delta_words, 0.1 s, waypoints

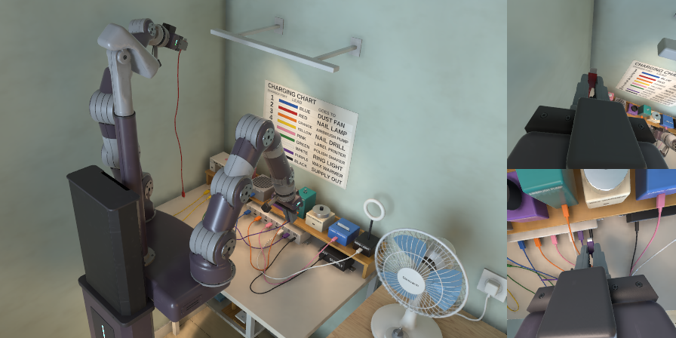R 176 1011 1378, 22 94 26, 73 1 -68, 11. L -226 480 1617, 40 42 82, 87 10 -48, 15. Base. Camera 1154, 2 51 86, 100 -4 0

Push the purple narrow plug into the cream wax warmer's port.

R right 68 down 8 near 17 tipaway 0 close 11 L right 0 tipaway 0 close 15 B500500500
